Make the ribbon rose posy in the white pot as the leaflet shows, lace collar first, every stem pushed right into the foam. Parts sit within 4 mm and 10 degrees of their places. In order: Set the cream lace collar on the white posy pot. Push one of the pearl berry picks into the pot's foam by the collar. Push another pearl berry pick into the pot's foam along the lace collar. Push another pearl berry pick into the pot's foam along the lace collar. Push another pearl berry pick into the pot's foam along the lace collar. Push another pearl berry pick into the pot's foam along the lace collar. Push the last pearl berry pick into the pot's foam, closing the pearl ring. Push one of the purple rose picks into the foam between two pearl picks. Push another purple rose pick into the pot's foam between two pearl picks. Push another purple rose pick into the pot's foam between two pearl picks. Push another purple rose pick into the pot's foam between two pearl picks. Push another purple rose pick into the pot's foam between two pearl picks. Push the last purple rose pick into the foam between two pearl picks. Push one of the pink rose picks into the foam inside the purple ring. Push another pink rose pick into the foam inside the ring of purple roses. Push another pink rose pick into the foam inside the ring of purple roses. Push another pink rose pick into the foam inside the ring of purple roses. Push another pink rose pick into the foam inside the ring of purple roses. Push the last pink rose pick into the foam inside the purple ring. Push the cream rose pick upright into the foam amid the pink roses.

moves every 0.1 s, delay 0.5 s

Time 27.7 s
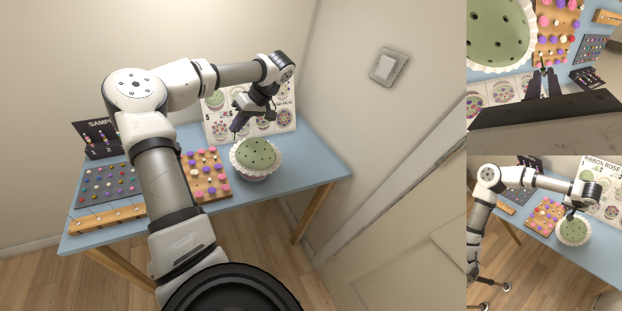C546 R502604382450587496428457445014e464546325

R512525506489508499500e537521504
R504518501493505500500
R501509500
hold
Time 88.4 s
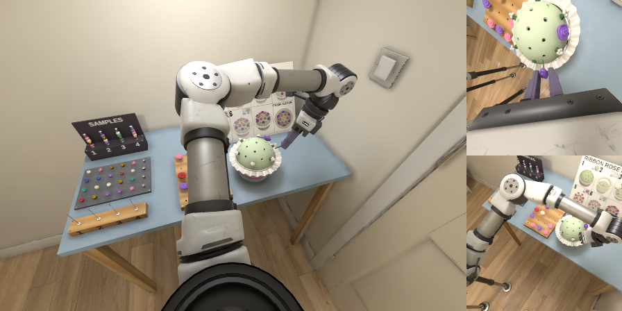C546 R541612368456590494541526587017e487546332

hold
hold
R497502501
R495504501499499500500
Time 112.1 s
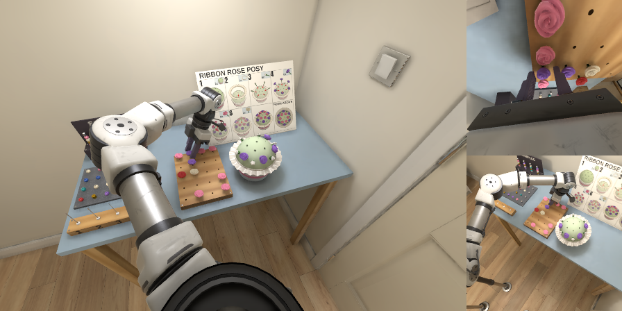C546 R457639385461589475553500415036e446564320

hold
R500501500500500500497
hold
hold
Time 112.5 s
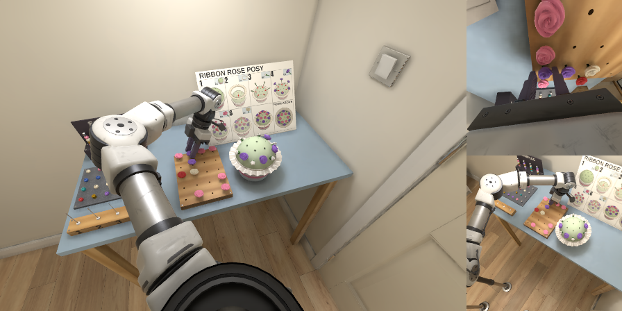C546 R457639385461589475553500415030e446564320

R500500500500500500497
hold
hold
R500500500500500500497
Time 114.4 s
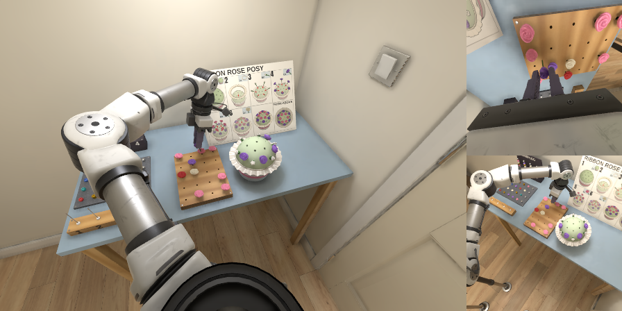C546 R468625384483596479541487410018e441559315

R529487494499508483500
R529489494500508483500
R527493495500507484500
R523497495499506486500
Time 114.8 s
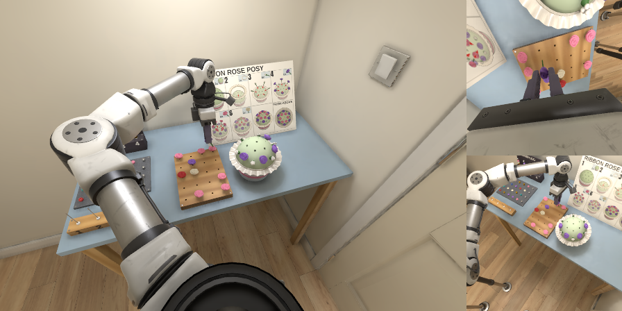C546 R479618382504598479526479406017e438561312

R516500496499505490500
R508501498500502494500
hold
R500500500
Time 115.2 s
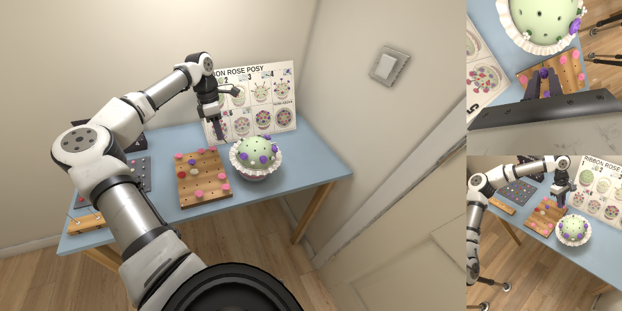C546 R489613380523595477512474404017e437565312

hold
hold
R502502499499500498500
R504504498499500496500
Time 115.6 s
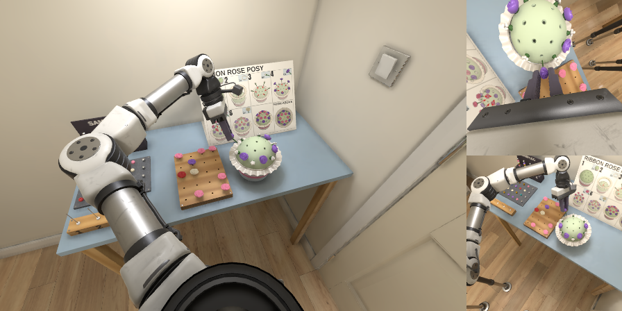C546 R497611378537589475499473404017e436570312

R506506498
R507507498
R509507498
R511508497
R511508497
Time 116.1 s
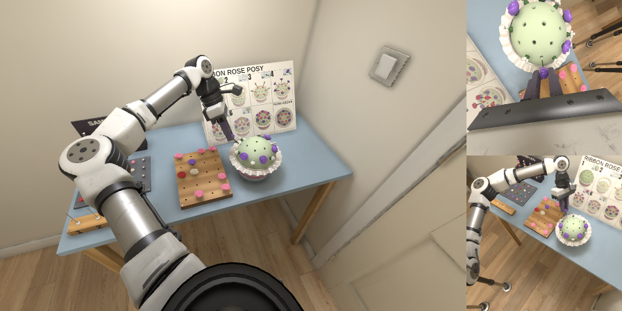C546 R498612378539588474499473404017e436570312

R510508498
R506505499
hold
hold
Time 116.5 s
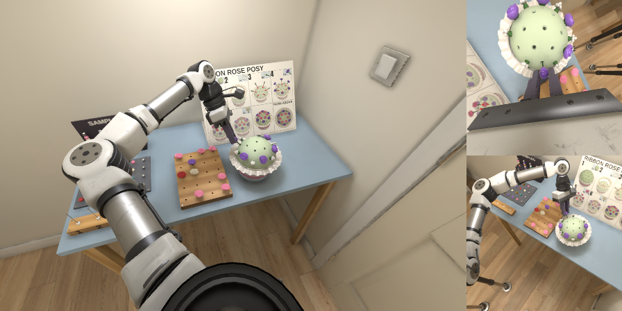C546 R501614377541587474498472404017e436573312

hold
R501501499500500500516
hold
hold
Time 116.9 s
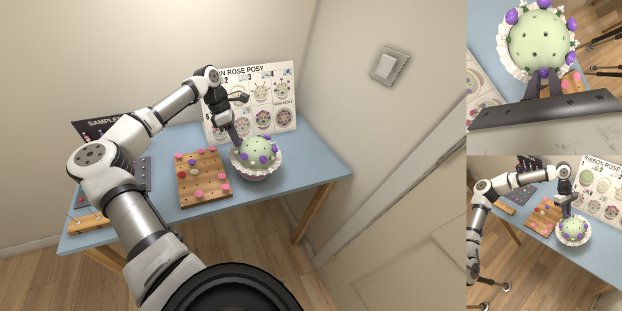C546 R504617376541587474498472404017e437574313

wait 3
R498499501
R492494502500501501500
R485490503501502503503
R479493503504505507500
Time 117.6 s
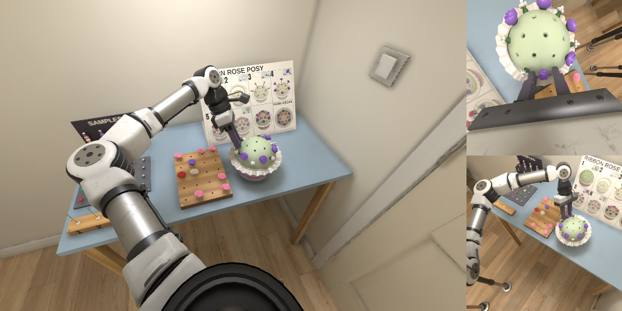C546 R504617376541588474499472404033e436574313

R476499502507508511500
R475506500509509514500
R474509498509510515500
R473511498509510515500
R473512498508510515500
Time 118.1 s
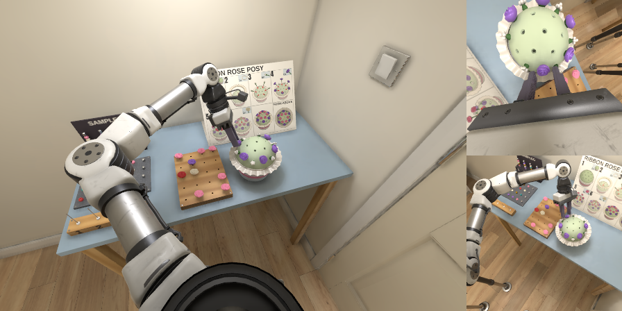C546 R502615377539588474498473404033e436573313

R474513498508510515500
R474513497509510515500
R474514497509510515500
R474514498509510515500
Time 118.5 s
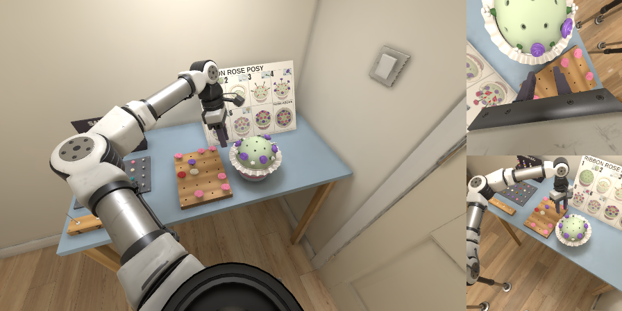C546 R493616377523595480491481402036e435567310

R475513499509510515500
R475513499508510515500
R475513499508510515500
R475513499509510514500
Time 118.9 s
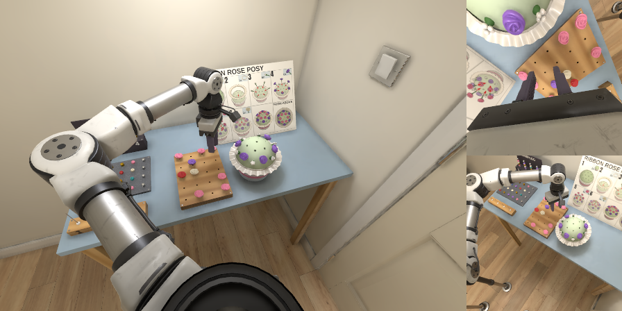C546 R481622376498600491479491403036e432563306

R478512499508509513500
R482509499507508511500e495499492
R489505499504505507500
R495503500502502503500
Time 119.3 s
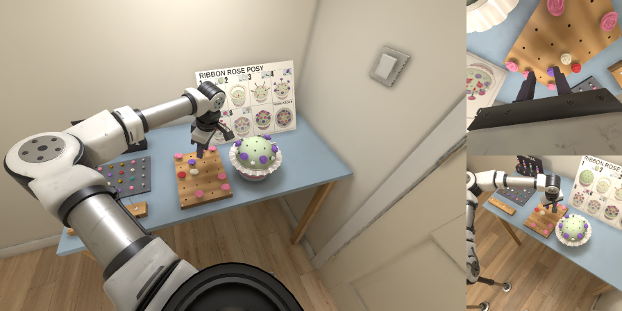C546 R470628375476597505466497406036e429560302

hold
hold
hold
R500507500
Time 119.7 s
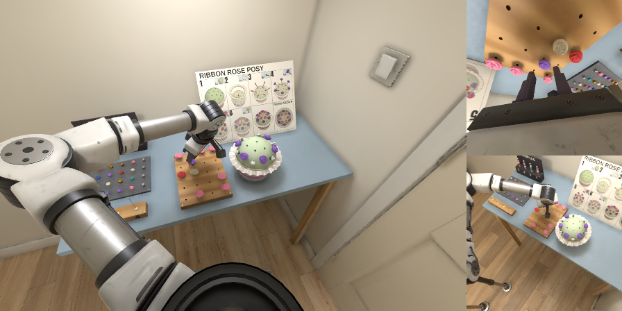C546 R462632375461590520455500411036e427558298

R500514500
R500517500
R500513500
R500508499
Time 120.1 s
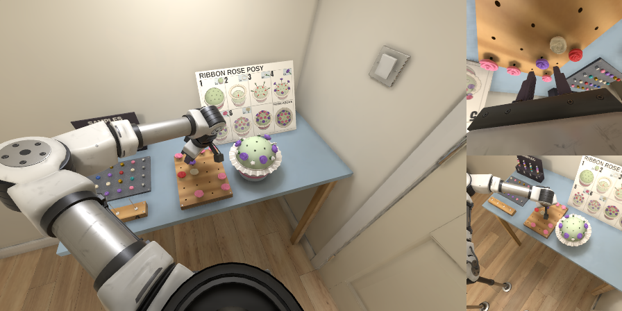C546 R460633375459588522453500412036e426558297

hold
hold
R500500500500500500497
hold
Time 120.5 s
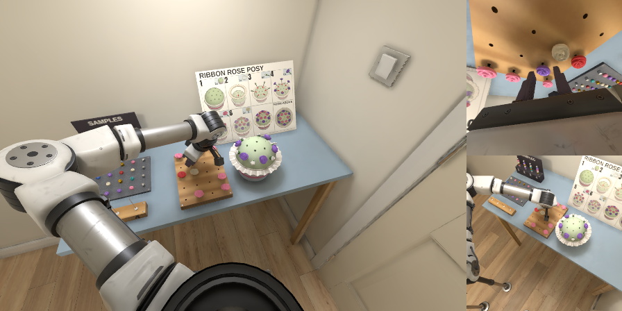C546 R460638375459588522453500412036e426560298

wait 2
R500500500500500500497
hold
R500500500500500500497
hold
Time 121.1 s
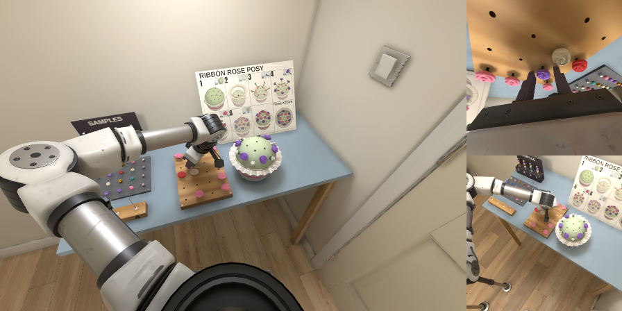C546 R460639375459588522453500412036e426562298

R500500500500500500497
hold
hold
R500500500500500500497
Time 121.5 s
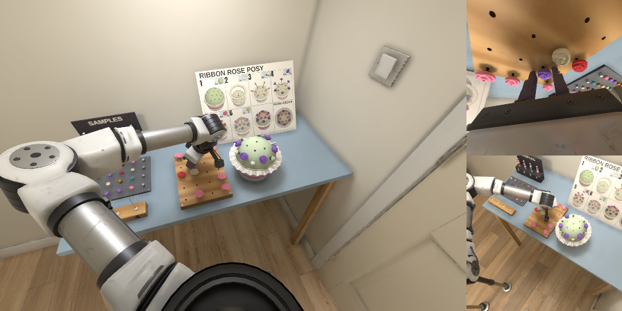C546 R460639375459588522453500412028e426562298

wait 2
R500500500500500500497
hold
R500495500
R500487500500500500497
R504478502498502498500
R512473505494505495500
R519471508491509493497
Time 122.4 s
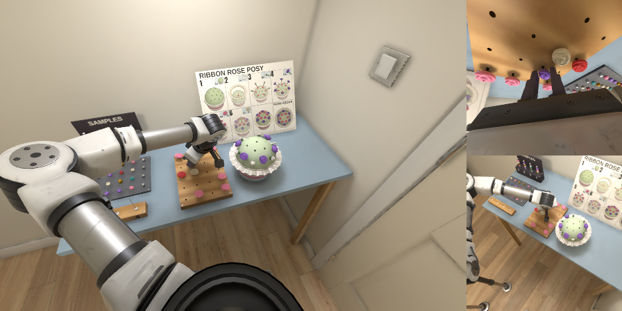C546 R460639375459588522453500412023e426561298

R524470510489511492500
R527470511488512491500
R529471512488512490497
R530473512488512490500
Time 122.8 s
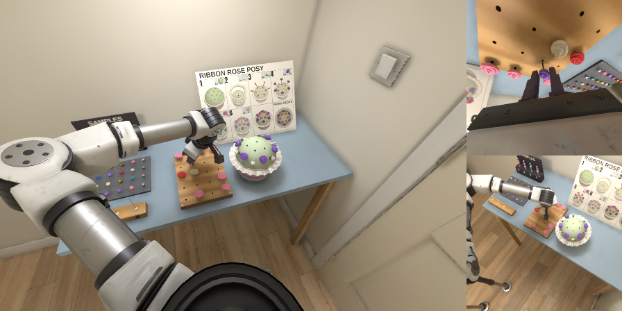C546 R461633375461589521452500412021e426559298

R530476513488512490500
R532478514488512490500
R533481515488512490497
R535485516488512490500
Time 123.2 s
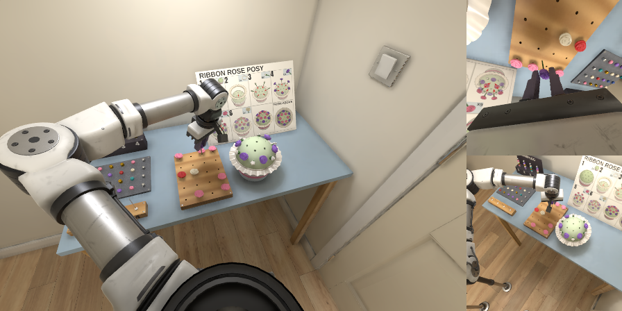C546 R471621379474596512438493422019e430555301

R537489517488512490500
R538493517488512491500
R538496516489512491500e543505529
R536500514489512490500e544504526
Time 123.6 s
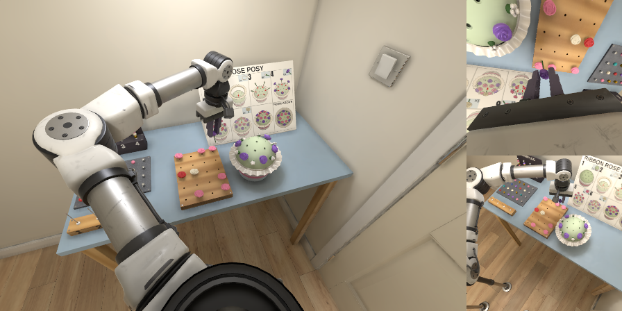C546 R484611385489599498425491435018e438555310

R532503512489512490500e544506523
R526508507489511491500e539508518
R519512501491510492500e528509514
R511511498494507495500
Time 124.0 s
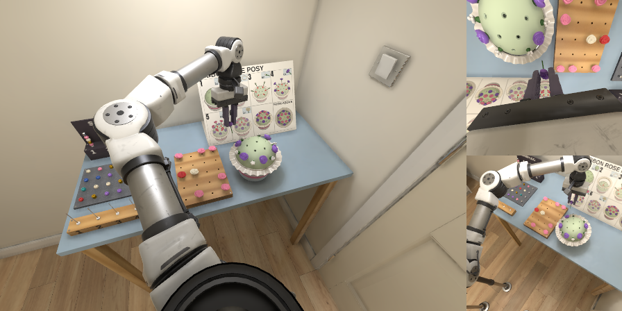C546 R497607391500599484415492448017e452558322

R505507498497504497500
hold
hold
R500500500
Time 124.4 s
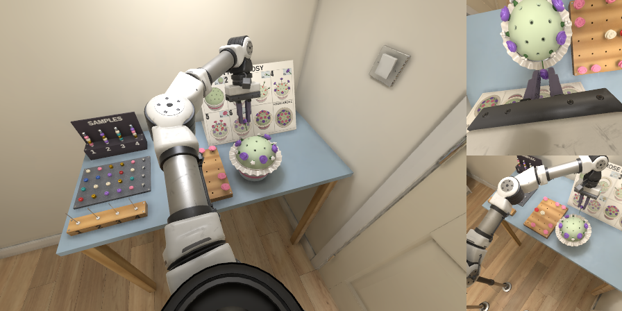C546 R511609395510593466406498466017e469560332

hold
hold
R500502496499501501500
R501505493498501501500
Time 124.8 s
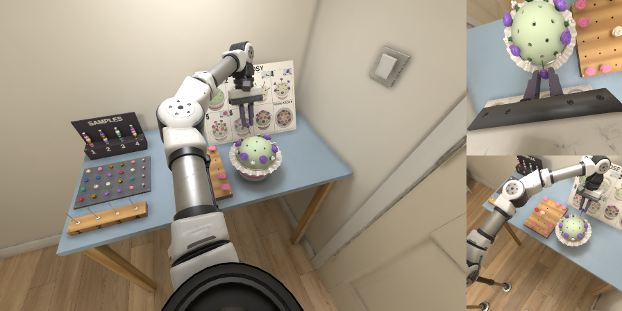C546 R513611395512591461404500471017e473563334

R502507492
R502507492
R502507491
R503507490
R503508490
R503507491
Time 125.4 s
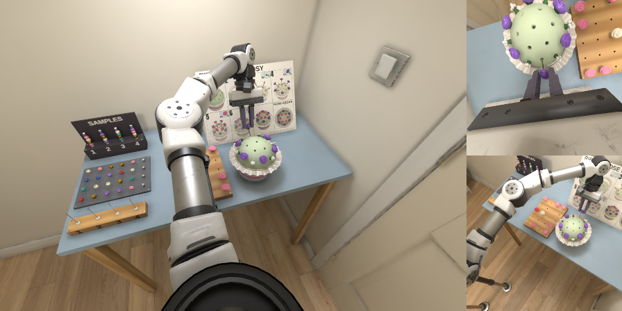C546 R513613393511591460404499472017e473563334

R502504494
hold
R500501499
hold
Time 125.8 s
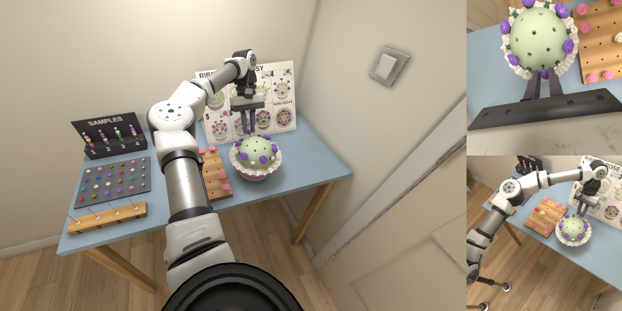C546 R514616389511591460404499472017e469564332

hold
R500500500
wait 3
R500500500500500500516
hold
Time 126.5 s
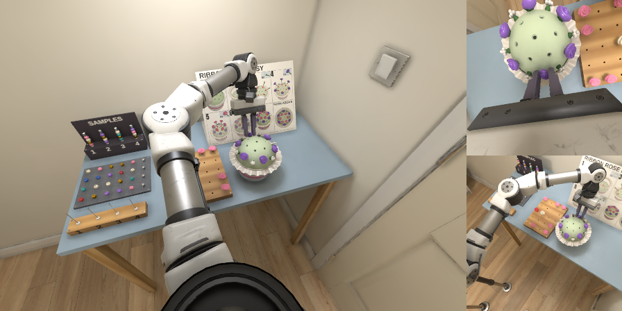C546 R515617387511591460404499472017e466565331

hold
hold
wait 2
R499498502
R497493509501500500500
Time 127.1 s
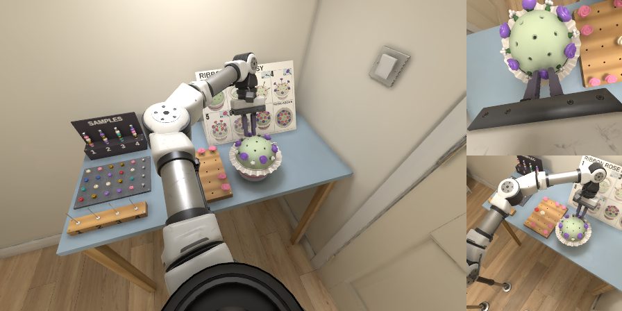C546 R515617388511591460404499472024e466565332

R492490514504501501503
R482492513510500503500
R472496508515500504500
R464499503518500505500
R462503500518500505500
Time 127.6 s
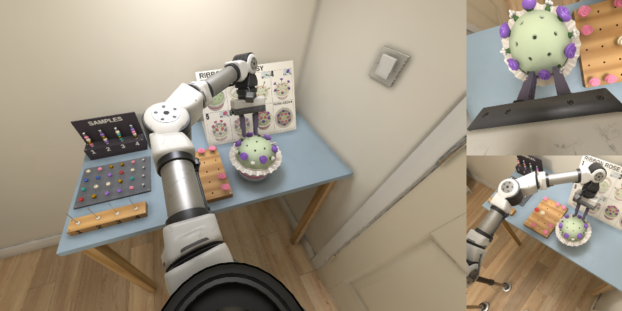C546 R515617388511591460404499472033e467565332

R463508499518499505500
R466514499518499505500
R469519500518500505500
R471523500518500505500
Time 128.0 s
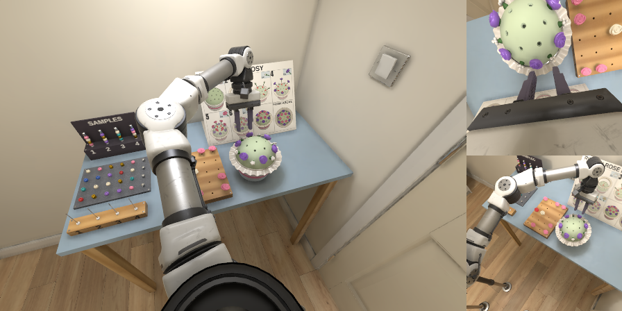C546 R508614392508595471404499472034e463561329

R473527501518500505500
R477528502518500505500
R481527502516500505500
R486521501512500503500
